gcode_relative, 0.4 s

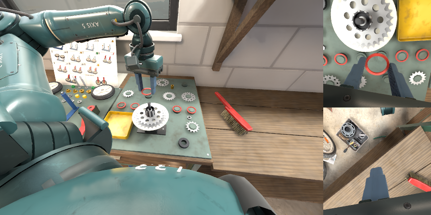R 361 -268 194, 0 0 -100, 0 100 0, 0. L 349 276 153, 0 0 -100, -20 98 1, 42. Base. Head 33 45. Camera 97 45 391, 59 39 -71, 55 -84 0

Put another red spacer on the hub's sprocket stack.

T2 G91 G1 X-42.8 Y-41.3 Z31.6 A0.0 B0.0 C0.0 S32.0
